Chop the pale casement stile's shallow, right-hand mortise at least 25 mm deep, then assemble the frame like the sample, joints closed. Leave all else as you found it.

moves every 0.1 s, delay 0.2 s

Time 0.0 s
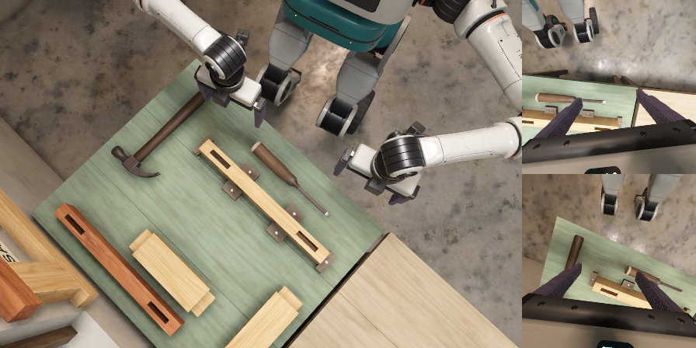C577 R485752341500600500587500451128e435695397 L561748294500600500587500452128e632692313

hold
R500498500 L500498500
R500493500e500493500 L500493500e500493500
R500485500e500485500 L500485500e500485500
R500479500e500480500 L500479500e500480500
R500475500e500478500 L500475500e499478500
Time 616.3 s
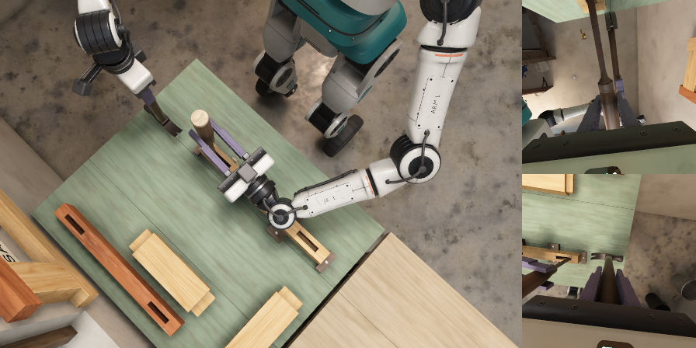C577 R435729343502600501428501570034e425662417 L467731325431484571428499430034e580719303

R491453522484500484500
R492451522482500482500
R492451522482500482500
R492452521482500482500
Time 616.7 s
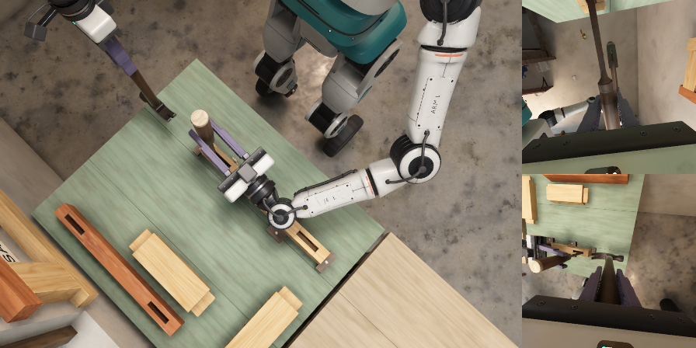C577 R430708354524595478432532566034e420662444 L467731325431484571428499430034e580719303

R494453519482500481500
R498457511481500481500
R502463503481501481500
R507469494481501481500
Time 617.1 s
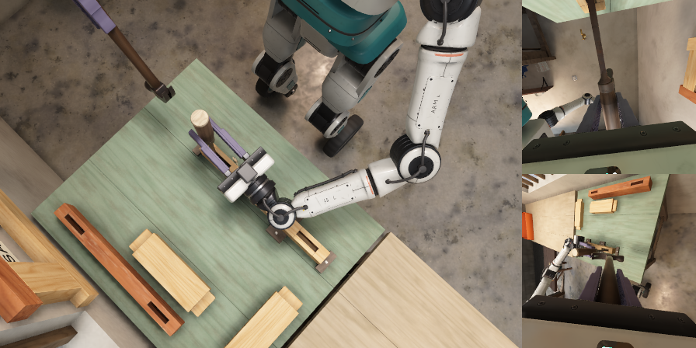C577 R427690362546578458444562554034e420664456 L467731325431484571428499430034e580719303

R511474488481500481500e503512510
R513478485481500480500
R513483485482500480500
R515493485482499481500
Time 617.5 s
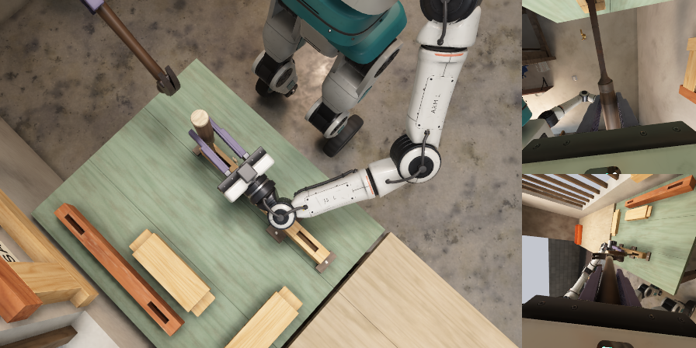C577 R430676360563548439465588533034e421669463 L467731325431484571428499430034e580719303

R515501486483499482500
R512505489487500486500
R509504493491500491500
R505502497495499495500
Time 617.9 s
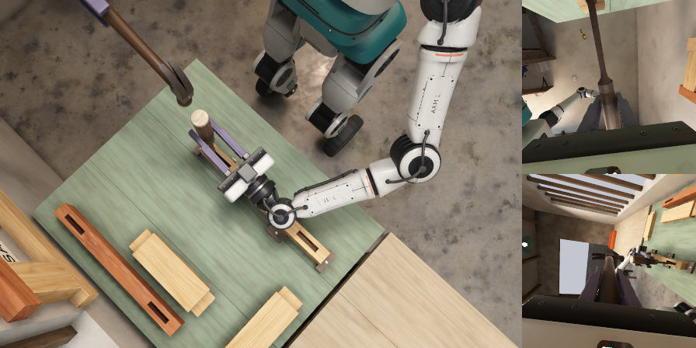C577 R436674354571512431491599508034e422679465 L467731325431484571428499430034e580719303

R502498499497499496500
R500497499497500496500
hold
R500498500497500496500
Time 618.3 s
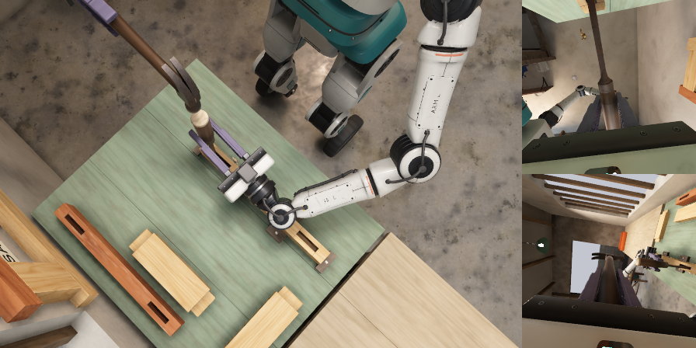C577 R438675352572503431498600502034e422682465 L467731325431484571428499430034e580719303

hold
R500498500497500497500
hold
R503492499494500495500
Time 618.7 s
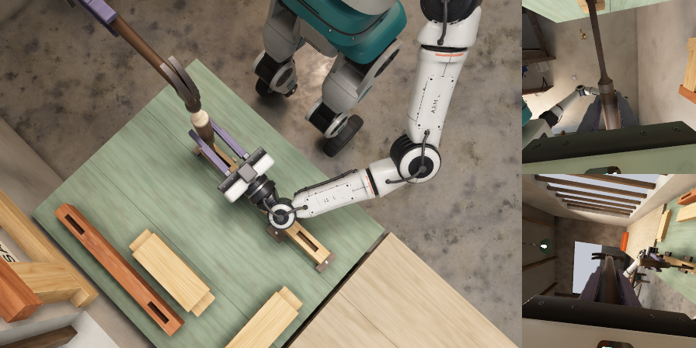C577 R438675352572501430500600501034e423683466 L467731325431484571428499430034e580719303

R513464498482499483500
R519442498473499473500
R510470501484499483500
R498524502502499502500
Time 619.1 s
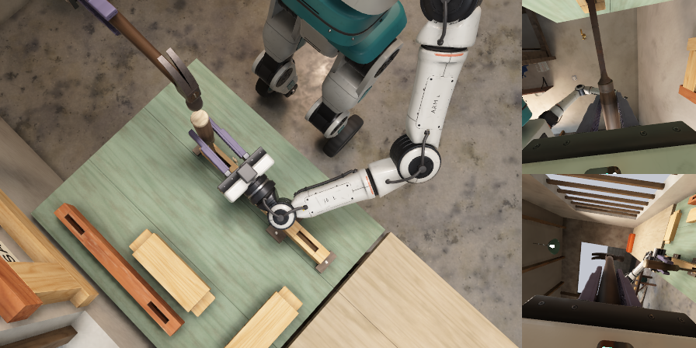C577 R440669351571487431509599490034e423686466 L467731325431484571428499430034e580719303

R487595502520500521500e498489504
R481634505527501528500e498492501 L501507500
R488577505515501514500
R500498500501500498500
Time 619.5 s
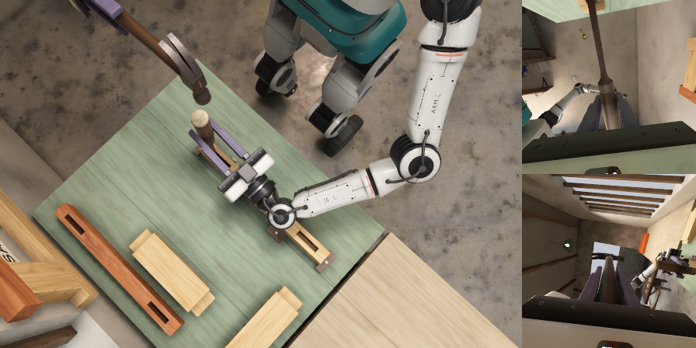C577 R439690352572499431500600498034e424687466 L467731325431484571428499430034e580719303

R503450496501500498500
R502428495502500500500
R501440498499500499500
R500478500
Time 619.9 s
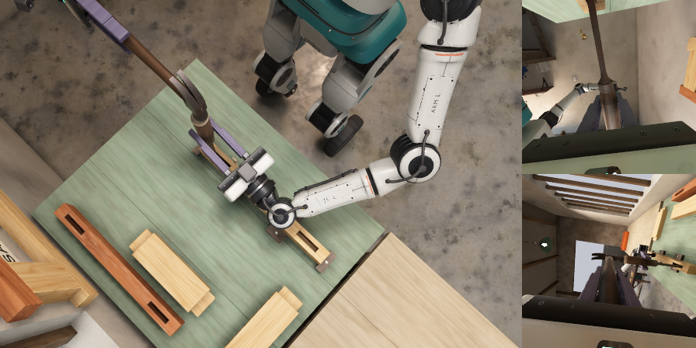C577 R438684352572498431501600499034e423684466 L467731325431484571428499430034e580719303

R499496500498500498500
hold
R502491499494500494500 L501507499
R510464496483500483500
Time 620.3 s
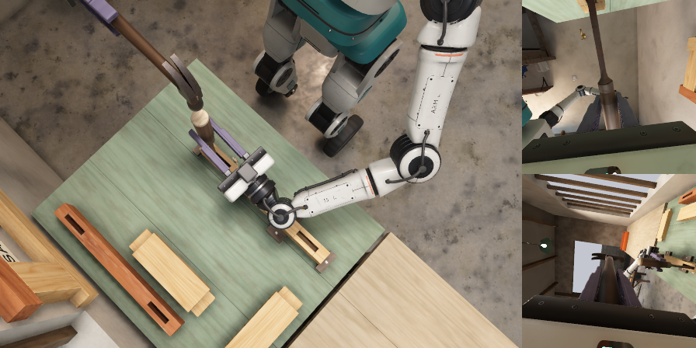C577 R438675352572501431499600501034e422682466 L467731325431484571428499430034e580719303

R517444496473500474500
R510472499483499483500
R498525501502499501500
R486595503520500521500
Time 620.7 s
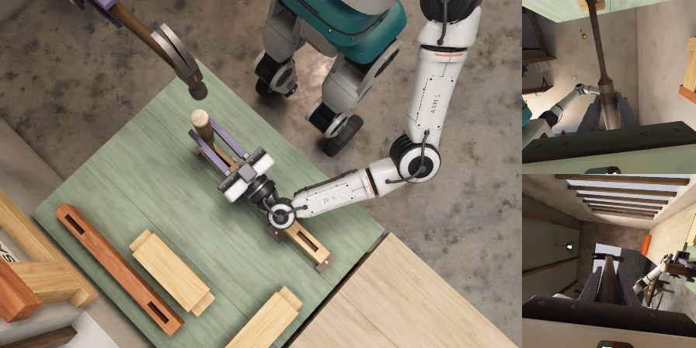C577 R443661351569471434520596479034e424688465 L467731325431484571428499430034e580719303

R480635506528501529500
R489578505515501514500
R501498500500500498500e500494504
R503450496500500498500e495477503
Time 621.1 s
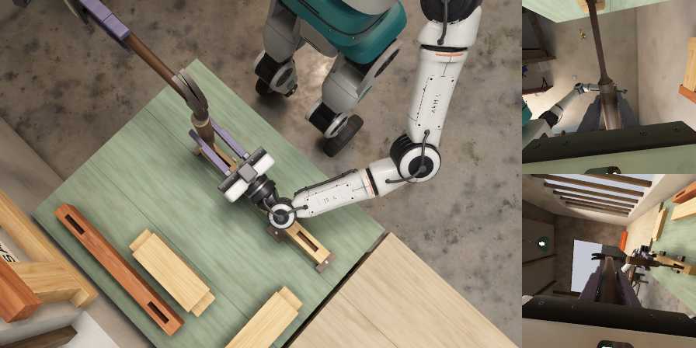C577 R438694352572503431496600500037e424689465 L466731325431484571428499430035e580719303

R502428496502500499500e494474500
R501441499499500499500e497484500
R500479500e499496499
Re500502499
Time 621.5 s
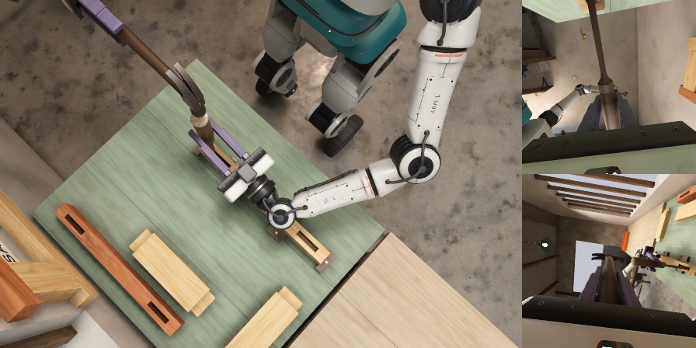C577 R439676351572499431501600499034e423682466 L467731325431484571428499430034e580719303

hold
hold
hold
R500496499
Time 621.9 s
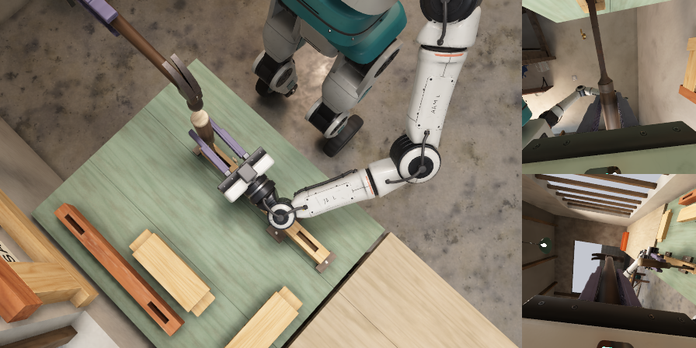C577 R438675352572501431499600500034e422682465 L467731325431484571428499430034e580719303

R500495499
hold
hold
hold
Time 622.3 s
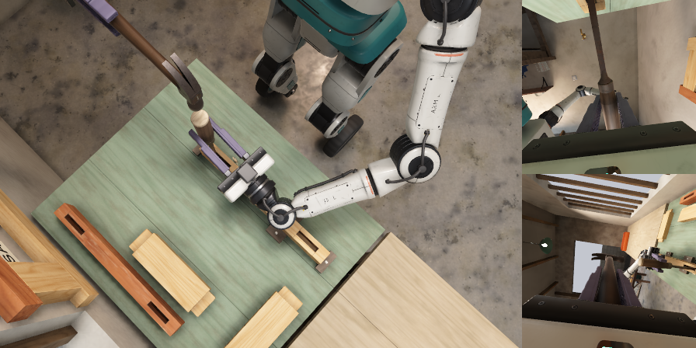C577 R438674351572500431499600500034e422682465 L467731325431484571428499430034e580719303

R510466497483500483500
R517442496472500471500
R509470500
R497526501502500501500
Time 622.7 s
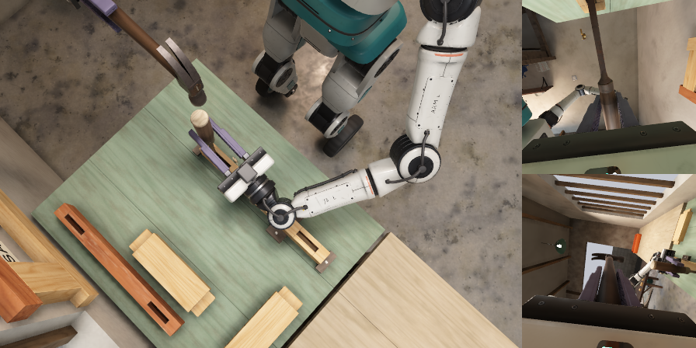C577 R442664351570479432514598484034e423684465 L467731325431484571428499430034e580719303

R487595503520500521500
R482635506528500529500
R490578505515500514500
R500497500500500498500
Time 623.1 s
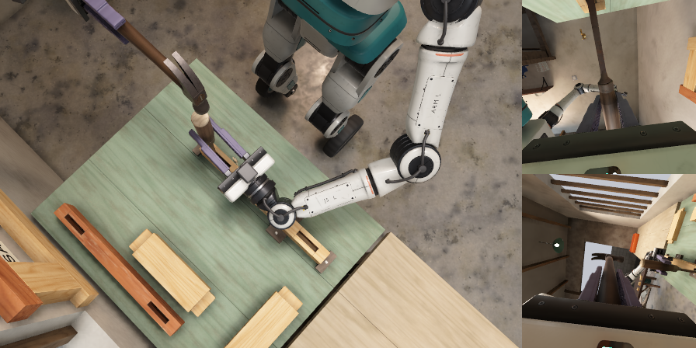C577 R438694352572502431497600500036e424688465 L467731325431484571428499430035e580719303

R503449496501500499500
R501425495502500500500
R500440498499500499500
R500480500 L501506499
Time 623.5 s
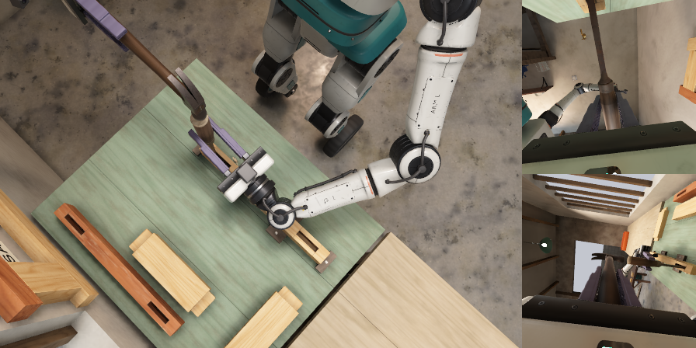C577 R438683351572498431501600499034e424689465 L466731325431484571428499430034e580719303

L500506499
hold
hold
hold
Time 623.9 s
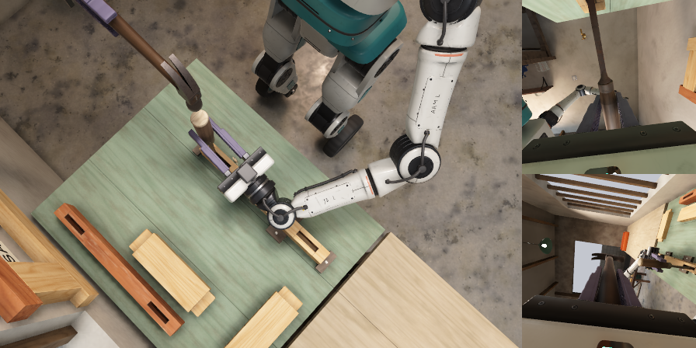C577 R438674351572501431500600501034e422683465 L467731325431484571428499430034e580719303

R511465498483500483500e502509501
R517442498471500471500e505521500
R509470501e504519499
R498526501502500501500e502505503
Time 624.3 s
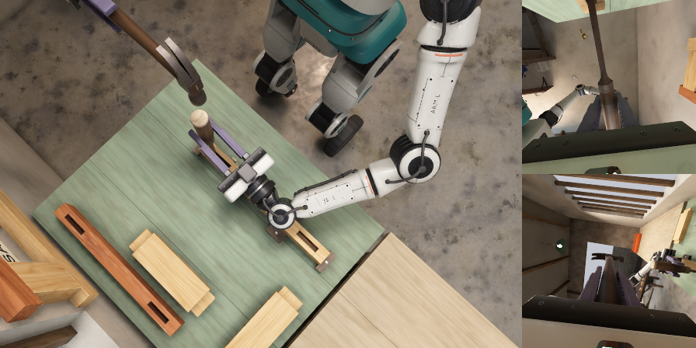C577 R441664351571478433515598484034e423684465 L467731325431484571428499430034e580719303

R488596502520500521500e500496504
R482635506528500529500e500498501
R489578505515500514500e501503500
R500497500501501499500e500500501 L501506499
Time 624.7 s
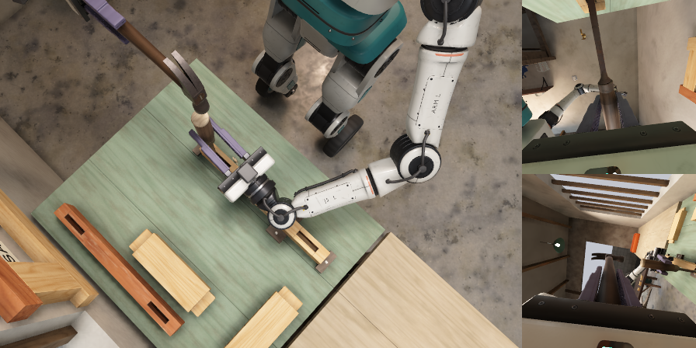C577 R438694352572501431498600499036e424688465 L467731325431484571428499430035e580719303

R503449496501501499500e497484504
R501425495502500500500e494474500 L502507498
R501440498e495482496
R501479500499500499500e499496499 L501506500
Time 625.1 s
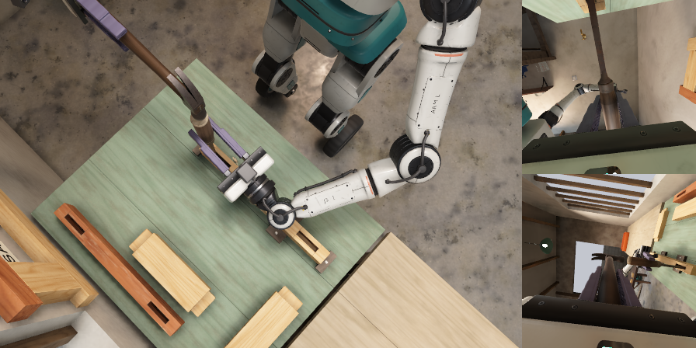C577 R438679351572498431501600499034e423684465 L467731325431484571428499430034e580719303

Re500501499
R499495499
L501506499
hold
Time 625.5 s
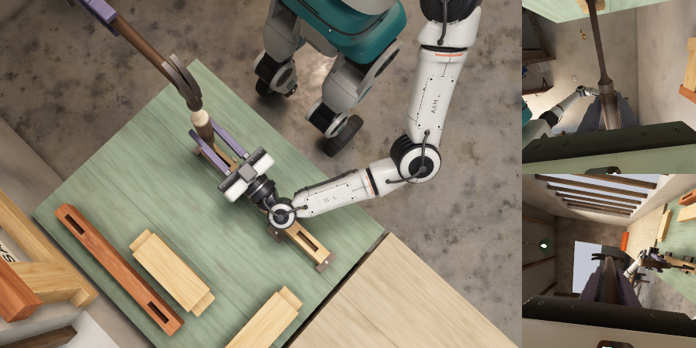C577 R438674351572501431499600501034e422682465 L467731325431484571428499430034e580719303

hold
R511466498482500483500
R518442498471500471500
R509470500
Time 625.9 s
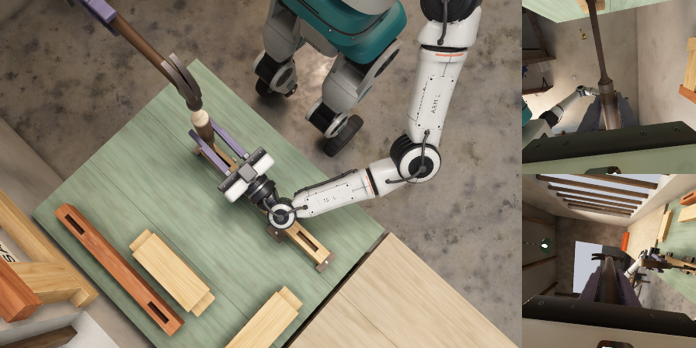C577 R440669351571488431508599491034e423684465 L467731325431484571428499430034e580719303

R497526501502499502500
R488596503520500521500
R482635506528501528500
R489577505515500514500
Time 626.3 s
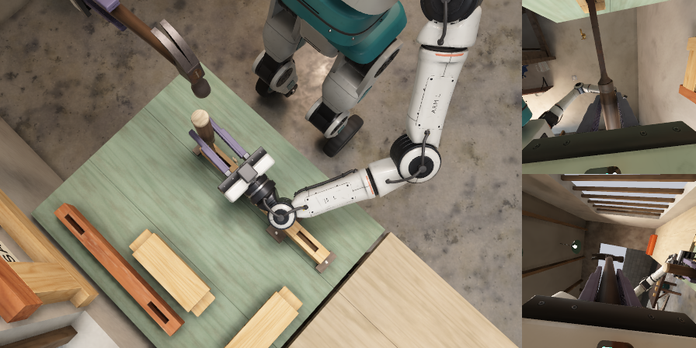C577 R442672351571479433514598485034e424689465 L467731325431484571428499430034e580719303

R501500500500500498500
R507465496497501495500
R509445496492500491500
R511414497483500484500e498494499
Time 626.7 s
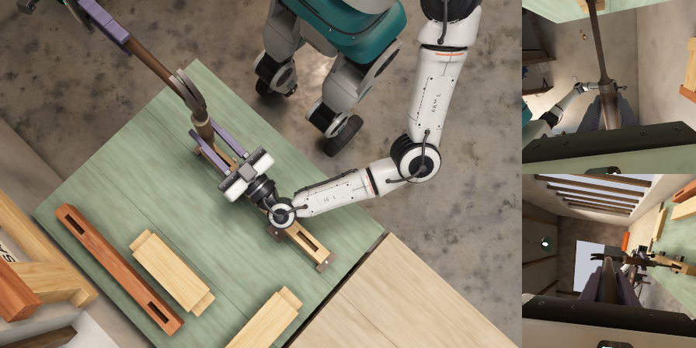C577 R438693352572495431503600496034e424691465 L467731325431484571428499430034e580719303

R511407497480500480500e498497495
R505450499489499489500e499500496
R497518501503499503500e500501500
R486597502520500519500e501498505
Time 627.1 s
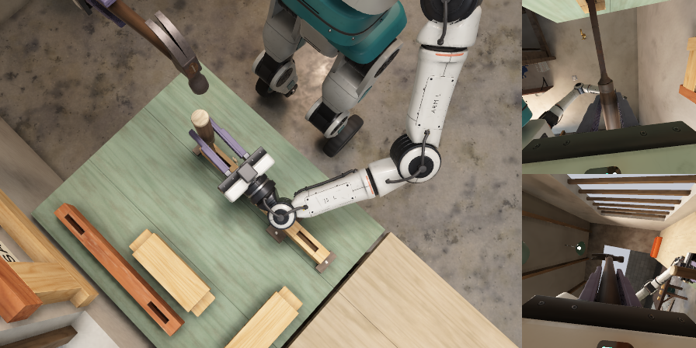C577 R443660351568466435523594475034e424689465 L467731325431484571428499430034e580719303

R480637505528501528500e500499501
R489578505515500514500e501503500
R501498500500500498500e501500502
R503450496501501499500e497485503
